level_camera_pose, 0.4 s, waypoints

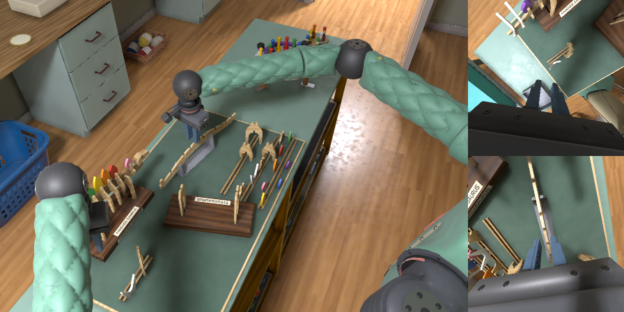R -131 947 957, 0 100 0, -80 0 60, 20. L -306 793 466, 0 100 0, 97 0 26, 20. Camera 1069, 0 73 68, 100 0 0
R467737489500600500420500560020 L424698366500600500597500526020

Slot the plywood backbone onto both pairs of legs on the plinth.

R467747489500600500420500560020
